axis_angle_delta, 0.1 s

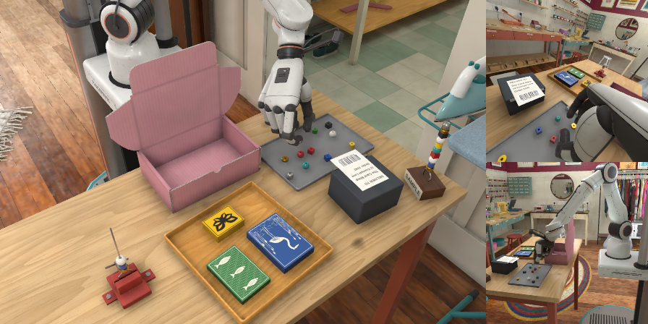R 569 204 65, 32 14 -94, 42 -91 1, 14, tips 24 41 155, 24 92 157, 9 61 105, -14 57 94, -30 55 85. Base. Camera 1176 -416 782, -59 42 -68, 58 81 0

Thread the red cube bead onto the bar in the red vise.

position: 0.3 2.1 -3.1; rotation: 0.82 0.52 0.24 0.7; gripper: 1.4; thumb: 0.0 0.0 0.0; index: 0.0 0.0 0.0; middle: 0.0 0.0 0.0; ring: 0.0 0.0 0.0; little: 0.0 0.1 -0.1
base: 0.0 0.0 0.0
